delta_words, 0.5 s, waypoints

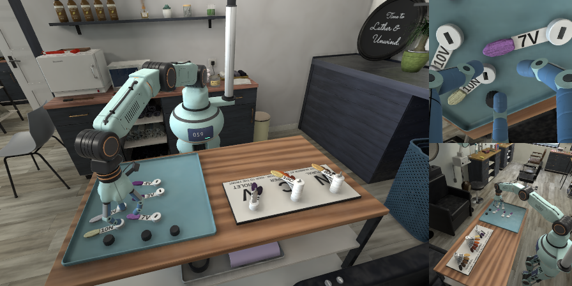R -296 511 419, -1 100 0, 62 0 -78, 44, tips 0 -31 146, 26 15 146, -26 15 146. Base. Camera 567, -2 53 85, 100 3 0

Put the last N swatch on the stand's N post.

R right 1 tipaway 0 open 1t500500500i500501500m500500500 B500468500
